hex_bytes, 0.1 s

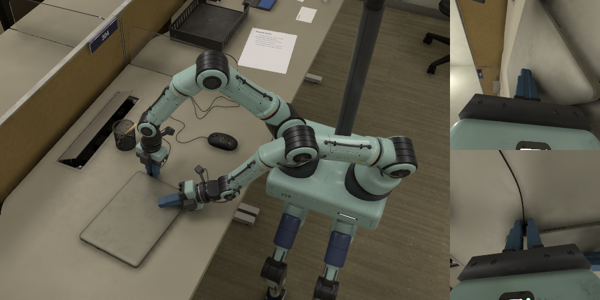R -197 1388 1242, -1 100 0, 87 1 -49, 14. L -153 1373 1099, -93 36 -2, 36 93 1, 0. Camera 1404, 2 72 70, 100 -3 0

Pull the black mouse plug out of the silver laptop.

8467FD7FB800800800FFF800800800800800800FFF
